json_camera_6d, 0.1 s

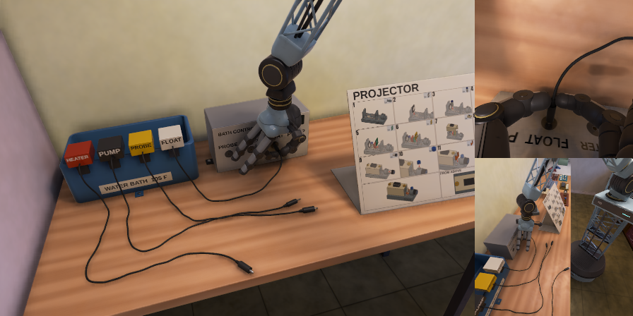R 122 -8 994, 7 75 66, -94 27 -21, 4, tips 0 -16 158, 30 122 159, 0 12 161, -30 124 157. Camera 617, -7 -82 -56
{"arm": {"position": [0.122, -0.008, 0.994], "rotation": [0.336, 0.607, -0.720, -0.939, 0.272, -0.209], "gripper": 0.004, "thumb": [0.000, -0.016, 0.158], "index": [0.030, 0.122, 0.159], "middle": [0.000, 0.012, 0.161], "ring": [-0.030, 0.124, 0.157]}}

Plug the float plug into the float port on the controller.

{"arm": {"position": [0.120, -0.011, 0.998], "rotation": [0.336, 0.607, -0.720, -0.939, 0.272, -0.209], "gripper": 0.000, "thumb": [0.000, -0.003, 0.151], "index": [0.030, 0.118, 0.163], "middle": [0.000, -0.009, 0.147], "ring": [-0.030, 0.117, 0.163]}}
